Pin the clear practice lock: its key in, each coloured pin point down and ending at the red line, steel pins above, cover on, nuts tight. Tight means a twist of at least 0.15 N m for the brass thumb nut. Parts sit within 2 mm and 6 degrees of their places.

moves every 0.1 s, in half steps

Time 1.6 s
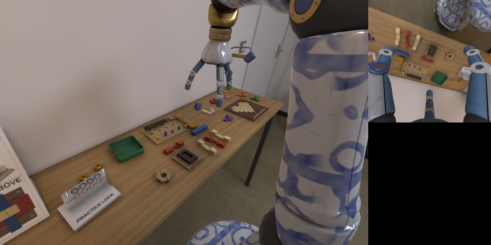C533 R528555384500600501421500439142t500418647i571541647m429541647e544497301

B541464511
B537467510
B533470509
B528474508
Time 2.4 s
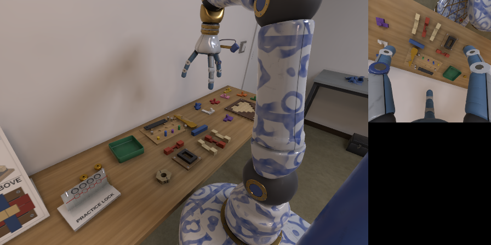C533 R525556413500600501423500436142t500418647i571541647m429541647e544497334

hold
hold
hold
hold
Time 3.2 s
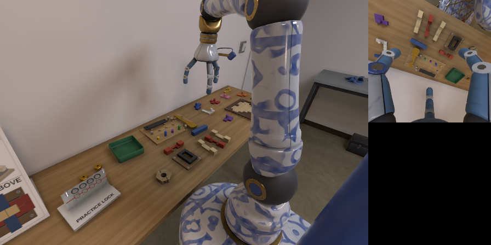C533 R525565419500600500425500434125t500430647i561535647m439535647e542499338

R500578548500494500500t500507500i491495500m509495500
R501580549500494500500t500505500i491495500m509495500
R501578549500494500500t500505500i491495500m509495500
R500578548500494500500t500506500i491495500m509495500
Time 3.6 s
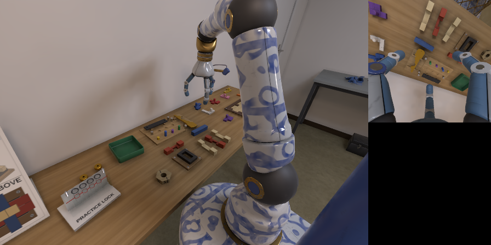C533 R525583430500600499428499430103t500437647i550529647m450529647e536504350

R499576539t500507500i491495500m509495500
R500572529502498501500t500508500i497498500m503498500
R500558515t500508500i496498500m504498500
R500542504t500508500i497498500m503498500
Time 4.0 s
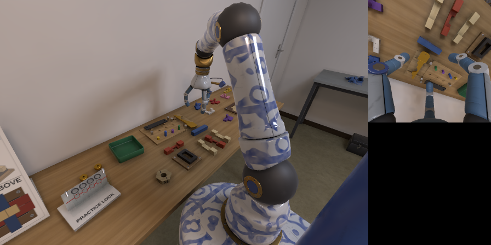C533 R525597435500600499429499429087t500447647i544525647m456525647e533510359

R500520500t500500499i495497499m505497499
Rt500510499i481489496m519489496
Rt500503500i499500500m501500500
Ri505503501
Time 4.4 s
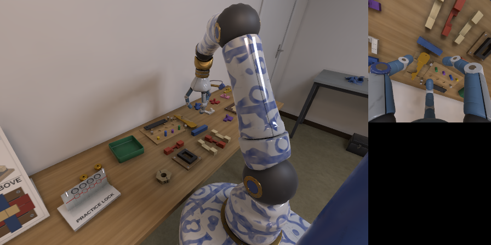C533 R525599435500600500429500429069t500454647i535521646m465521646e533510359

R501500498m491505501
Ri504502500m496502500
hold
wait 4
R493508501500482500500t500506500i495497500m505497500
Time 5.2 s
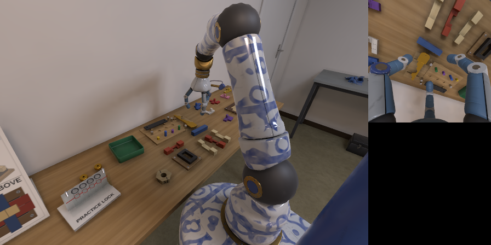C533 R525599435500600500429500429080t500452647i542524647m459524646e533510359

R483518503502464501500t500511500i490494500m510494500
R476526504502446501500t500512500i490494500m510494500e494508508
R471532504501432503500t500513500i490494500m510494500e494510513
R467536505501424503500t500513500i489494500m510494500e497512516
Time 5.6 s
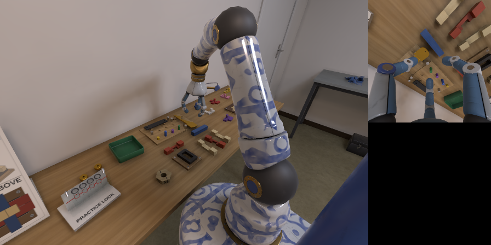C533 R519604436499600500462500408055t500466647i531518647m469518647e532512361

R467538505501422503500t500513500i489494500m510494500e502512519
R468536503501428503500t500512500i489494500m510494500e518512524
R472534503500438504500t500506500i491495500m510494500e550512534
R481532502500456504500t500504500i495497500m505497500e556514535
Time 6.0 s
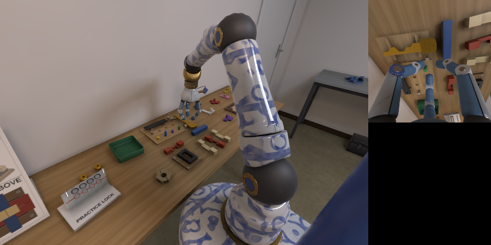C533 R512613436498600499515500401026t500481647i519511647m481511647e537515367

R489528504501476503500t500502499i499499499m501499499e537512526
R494522499i498499500m501499500e516508514
R498510499502498501500t500501500m502499500
hold
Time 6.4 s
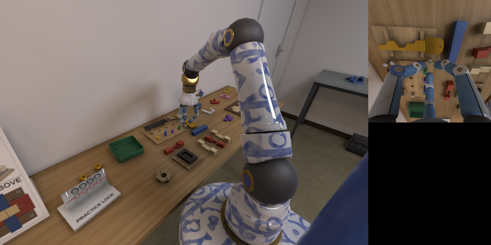C533 R511617437497600500526500403021t500483646i516509647m483509647e542517371

hold
hold
hold
hold
R499510502
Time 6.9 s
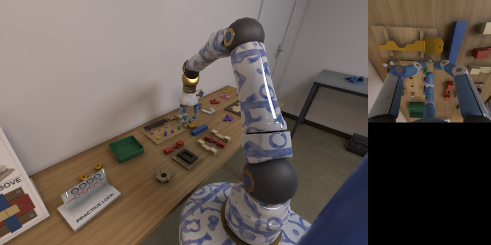C533 R511617437497600500526501404019t500483647i515509647m485509647e542517371

R501522503
R501530503e512516517
R500532500e519516520
R500526500e515512516
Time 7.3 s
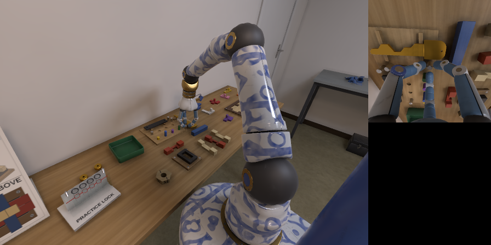C533 R511623437497600500526501404019t500483647i515509647m485509647e544520374

R500518500e508508510
hold
Rt500499500
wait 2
Rt500504500i495497500m504498500
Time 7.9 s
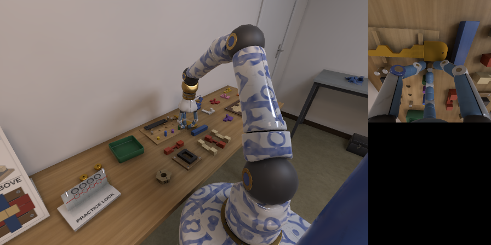C533 R511625438497600500526501404019t500483646i515509647m485509647e545521375

hold
Rt500504500i495497499m504498500
Rt500504501i495497500m505497500
Rt500501500i499499499m501500499
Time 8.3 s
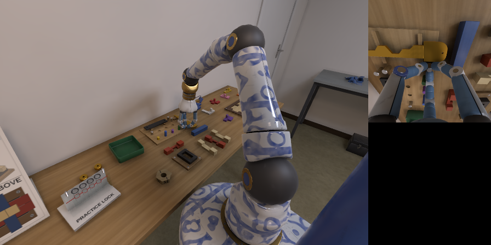C533 R511626438497600500526501403010t500487647i511506647m489507647e545521376

Rt500503498i495497497m505497497
Rt500506496i490494494m510494494
Rt500509495i487493493m512493493
R500488500
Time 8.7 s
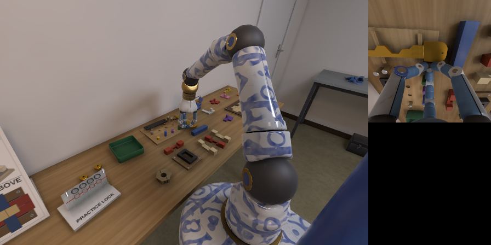C533 R511626437497600500526501403007t500488646i509505646m489506646e545521376

R500468500i489494493e516492494
R491454500e517490492
R481448502e501490489
R456460504
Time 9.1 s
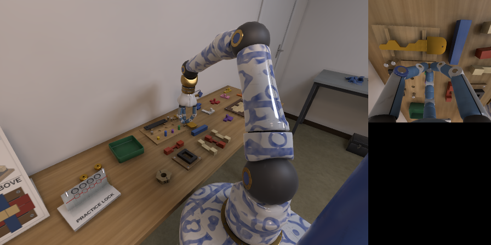C533 R510618438497600500526501403007t500488646i509505646m490506646e547518374

R428482504
R423508504
R442528502
R469536501
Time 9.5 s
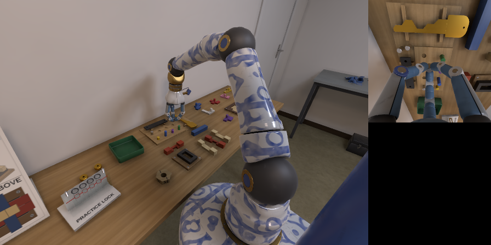C533 R495617438497600500526501403007t500488646i509505646m490506646e539523376

R488538501
R497528501
R500514500i492496495
Rt500502500i495497498m504498498
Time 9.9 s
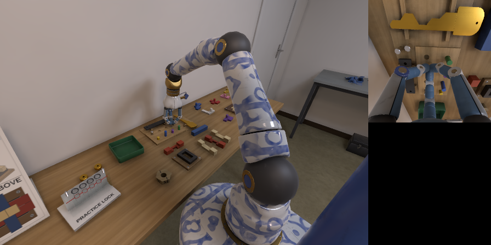C533 R493622438497600500526501403000t500492644i506503644m493504644e538525378

Rt500501500i496498498
Ri497498499m503498499
hold
R501512498
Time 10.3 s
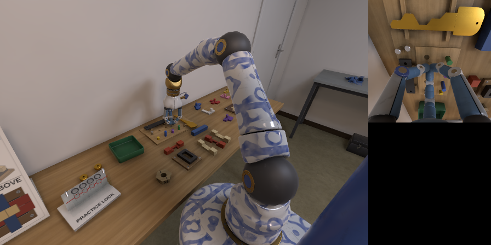C533 R493622438496600501526502403000t500492644i506504644m493504645e538525378

R501516498
Rt500499501i497499499m502499499
R503518499i498499499
Rt500498502i499499500m501499500
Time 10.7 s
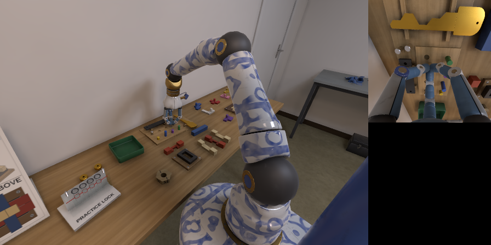C533 R493622438496600501526502403000t500492644i506504645m492505645e538525378

hold
Ri500499500m500499500
Rt500497502
Rt500498501m500499500
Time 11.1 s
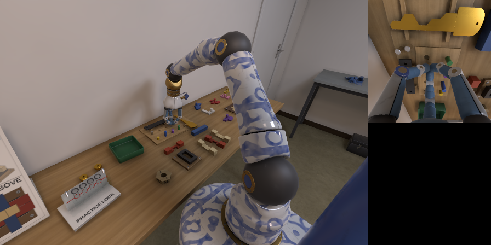C533 R493622438496600501526502403001t500492644i507505645m492505645e538525378

Rt500499500i500499500m500499500
Ri501500500m499500500
R501516498t500498501i501501500m499501500
Rt500497501i502501500m499501500
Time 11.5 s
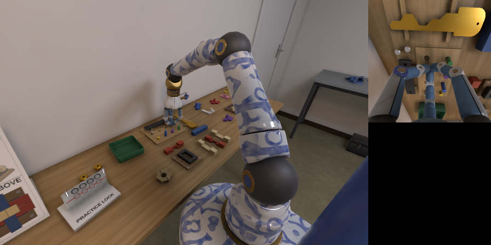C533 R493623439496600501526502403004t500492642i508506645m490507646e538525378

Rt500496502i502501500m498501500
Rt500491503i506503500m495502500
Rt500487505i508504501m494502500
Rt500485506i506503501m495502501
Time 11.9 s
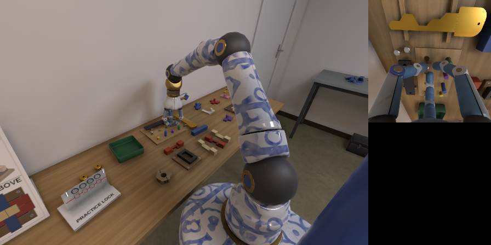C533 R493623439496600501526502403014t500486643i513508645m486509646e538526378

Rt500487505
R500500500t500496502
R500486500t500503500
R500476500t500505499
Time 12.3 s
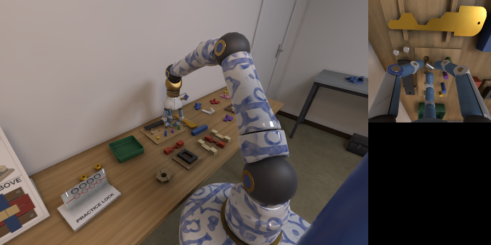C533 R493623438497600500526501403024t500478647i516510646m484510646e538526378

R500462500
R500456500
R500470500
hold
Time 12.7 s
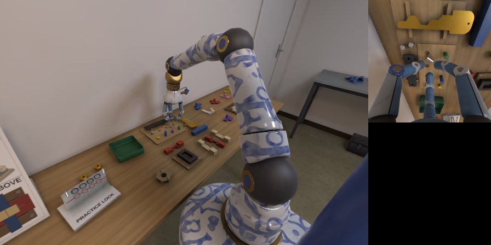C533 R493615438497600500526501403023t500480647i516510646m484510646e538523376

hold
hold
R516500499493508497500t500497500i503501501m497502500
R535502501483518494500t500492500i508504501m492504500
R552502502477528492500t500487500i513507500m488507500
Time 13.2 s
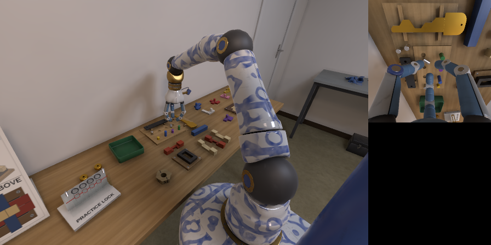C533 R497616438499600494520495402029t500477647i519511647m481511646e539525378

R564502501472534489500t500484500i515508500m486508500
R569502499467536487500i511506500
R572504501465538486500
R570504502467536487500
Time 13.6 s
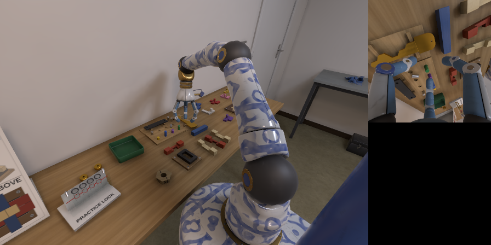C533 R512616438503596471491471405060t500461647i533519647m468519646e542533385

R566504500470534488500
R551504499476526489500
R536502499484518492500
R518502499491510496500
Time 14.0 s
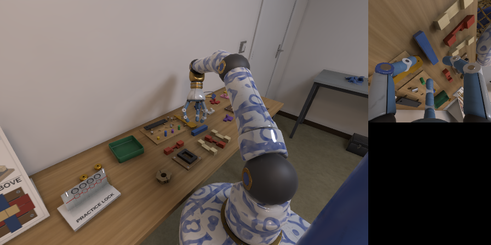C533 R523617437502589454470456415062t500461647i534519647m467519646e545542391

hold
hold
hold
hold
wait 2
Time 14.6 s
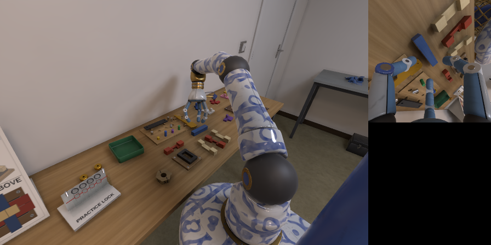C533 R524617437502588452468455416062t500461647i534519647m467519646e545543391

R502516501
R503532499
R503536499
R500530500
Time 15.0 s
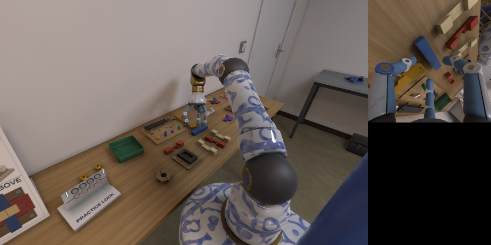C533 R524622437502588452468455416062t500461647i534519647m467519646e546545392

R500518500
R500506500
hold
hold
R497504501t500505500i495497500m505497500
